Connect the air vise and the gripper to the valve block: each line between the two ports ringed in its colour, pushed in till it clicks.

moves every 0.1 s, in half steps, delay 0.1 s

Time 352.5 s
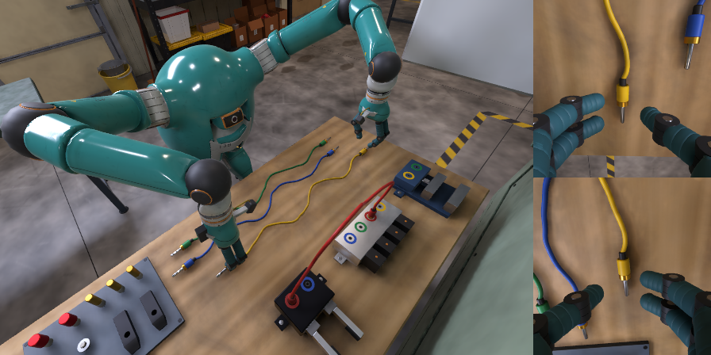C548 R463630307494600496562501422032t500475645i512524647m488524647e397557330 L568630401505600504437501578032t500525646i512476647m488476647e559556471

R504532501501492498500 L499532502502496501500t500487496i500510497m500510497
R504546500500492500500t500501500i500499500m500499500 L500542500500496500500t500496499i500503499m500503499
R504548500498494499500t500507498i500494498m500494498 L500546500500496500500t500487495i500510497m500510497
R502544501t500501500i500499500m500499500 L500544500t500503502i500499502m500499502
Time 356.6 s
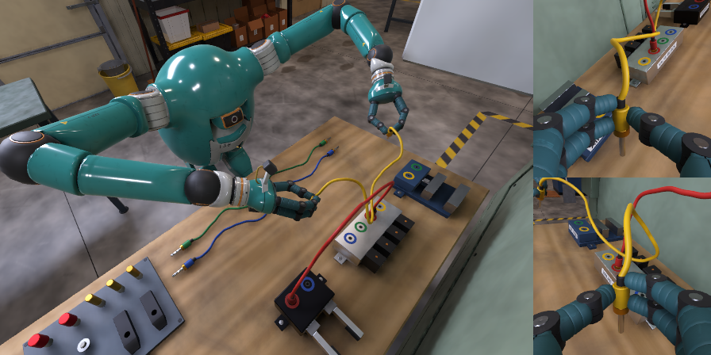C548 R514610328595530504511478403007t500486644i512510646m488511646e386569326 L576611386499546411405527516007t500512644i512488645m488487646e559571510

R577492529507544464500 L519488467460472510500
R582494531508550469500 L517492461462468511500e512504468
R590496534507554475500 L519494456466462511500e515496448
R598502535508556484500 L524506453473454509500
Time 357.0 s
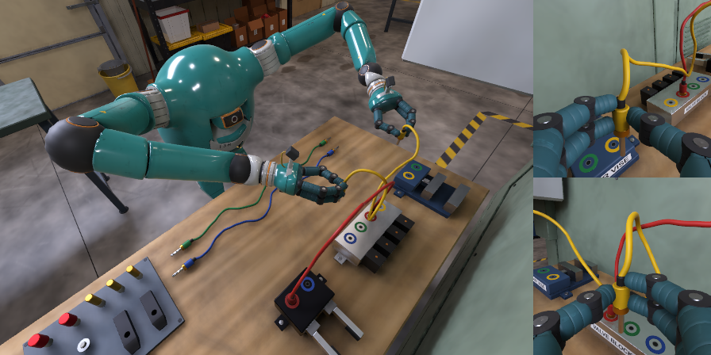C548 R533608334595506468469487406007t500486644i512510646m488511646e420563329 L581608377520518404403518484007t500512644i512488645m488487646e562572503

R604508535508556490500 L524514453478450509500
R602520530508550497500 L523526457483450506500
R593530525506542500500 L518536464489454507500
R574538513504530501500 L513538471492464505500
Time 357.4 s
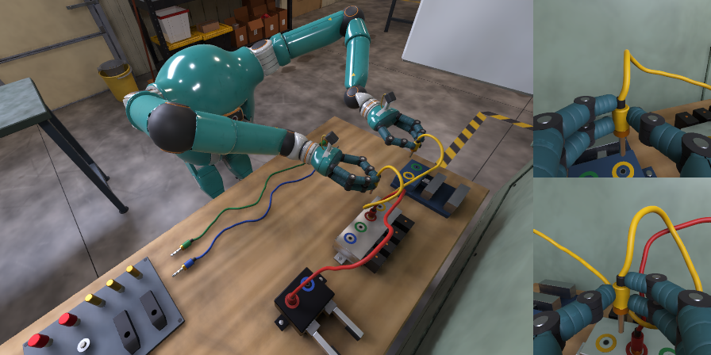C548 R551611339580505440440492420007t500486644i512510646m488511646e447567341 L586612369548509413412511453007t500512644i512488645m488487646e565571489

R550544504502516501500 L512538479495478502500
R527534495 L509528486
R510516495 L504512495500496500500
R503502499
